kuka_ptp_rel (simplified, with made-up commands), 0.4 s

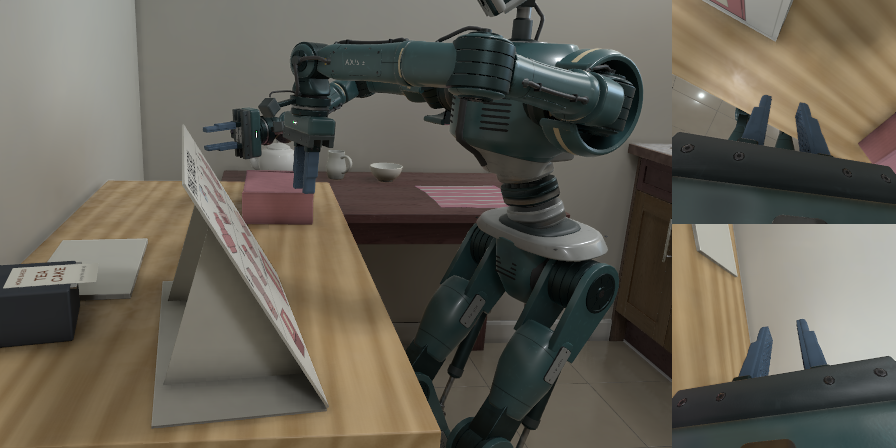R joints 47 89 -70 112 -60 -21 52, 540 -399 177, 98 19 -6, 6 2 100, 30. L joints 102 12 -96 81 99 -87 68, 491 0 156, 6 0 -100, -1 -100 0, 30. Torso joints 385. Base. Camera 951 992 405, -45 -85 -28, -89 46 3

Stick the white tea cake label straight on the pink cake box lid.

R: PTP_REL {A1 0.01, A2 0.09, A3 0.00, A4 0.13, A5 0.07, A6 -0.06, A7 -0.08}
L: PTP_REL {A1 0.04, A2 0.08, A3 0.02, A4 0.17, A5 0.00, A6 0.01, A7 0.09}
SET_base({forward 29.7, left 57.3, turn_left 5.83})
